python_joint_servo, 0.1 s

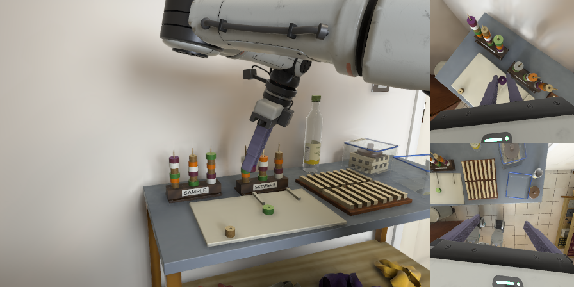R joints 126 31 -99 96 -59 97 -116, 422 -127 299, 0 0 -100, 0 -100 0, 128. L joints 101 44 -107 96 77 -86 109, 537 299 100, 20 28 -94, 82 -57 0, 23. Torso joints 287. Base. Camera -153 477 343, 96 -13 -26, -14 -99 -1
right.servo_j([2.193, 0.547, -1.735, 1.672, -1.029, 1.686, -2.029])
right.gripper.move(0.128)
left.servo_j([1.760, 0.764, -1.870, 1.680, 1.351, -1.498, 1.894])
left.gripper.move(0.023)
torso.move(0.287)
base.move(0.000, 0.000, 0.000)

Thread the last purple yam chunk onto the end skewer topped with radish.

right.servo_j([2.194, 0.546, -1.734, 1.671, -1.028, 1.688, -2.029])
left.servo_j([1.790, 0.788, -1.861, 1.685, 1.357, -1.465, 1.712])
left.gripper.move(0.014)
torso.move(0.286)
